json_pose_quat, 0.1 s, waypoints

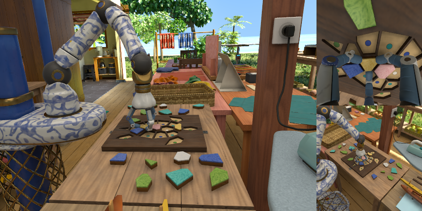R 441 -99 17, -1 -1 -100, 100 1 -1, 34, tips 0 -26 132, 22 12 132, -22 12 132. Base. Camera 579 -893 348, -10 95 -28, 99 9 -4
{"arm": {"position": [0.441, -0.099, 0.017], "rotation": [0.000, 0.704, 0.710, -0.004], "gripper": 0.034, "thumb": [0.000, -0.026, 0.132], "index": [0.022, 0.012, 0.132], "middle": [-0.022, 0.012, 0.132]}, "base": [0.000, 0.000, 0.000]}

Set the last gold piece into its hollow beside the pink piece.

{"arm": {"position": [0.441, -0.098, 0.016], "rotation": [0.004, 0.707, 0.707, -0.006], "gripper": 0.040, "thumb": [0.000, -0.028, 0.132], "index": [0.024, 0.013, 0.132], "middle": [-0.024, 0.013, 0.132]}, "base": [0.000, 0.000, -0.001]}
